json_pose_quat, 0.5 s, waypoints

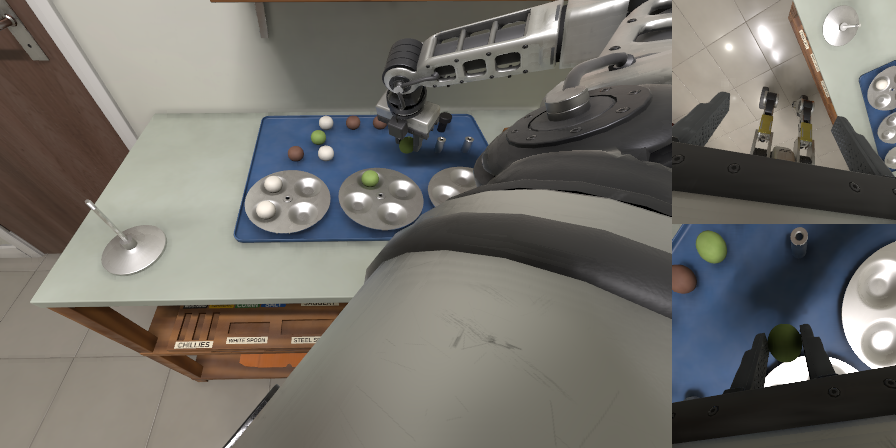R 303 -582 84, 1 -42 -91, -100 -3 0, 34. L 461 108 434, 0 0 -100, 0 -100 0, 110. Base. Head -51 52. Camera 87 -58 480, 39 -48 -79, -78 -63 0
{"right": {"position": [0.303, -0.582, 0.084], "rotation": [0.150, 0.700, -0.681, 0.154], "gripper": 0.034}, "left": {"position": [0.461, 0.108, 0.434], "rotation": [0.000, -1.000, 0.000, 0.000], "gripper": 0.110}, "base": [0.000, 0.000, 0.000], "head": [-0.890, 0.908]}

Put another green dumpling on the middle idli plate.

{"right": {"position": [0.262, -0.512, 0.072], "rotation": [0.150, 0.700, -0.680, 0.156], "gripper": 0.032}, "head": [-0.893, 0.906]}
